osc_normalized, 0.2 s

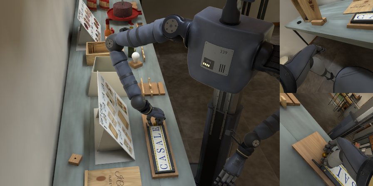R 132 -273 815, 0 0 -100, -88 47 0, 27, tips 17 25 124, 24 68 126, 6 67 125, -10 40 64, -22 40 57. L 187 149 772, 4 -31 -95, -99 -11 -1, 96, tips 15 12 123, 21 -106 124, 4 -106 125, -12 -107 122, -28 -104 102. Base. Camera 1149 413 1960, -63 -49 -61, -61 79 0

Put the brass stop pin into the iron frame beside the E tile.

[0.000, 0.000, 0.000, 0.000, 0.000, 0.000, 0.36, -0.007, 0.003, -0.001, 0.000, 0.000, 0.000, 0.000, 0.000, 0.000, 0.000, 0.000, 0.000, -0.002, 0.000, 0.014, 0.000, 0.000, 0.000, 0.000, 0.000, 0.000, -1.00, 0.000, 0.000, 0.000, 0.000, 0.000, 0.000, 0.000, 0.000, 0.000, 0.000, 0.000, 0.000, 0.000, 0.000, 0.000, 0.000, 0.000, 0.000]
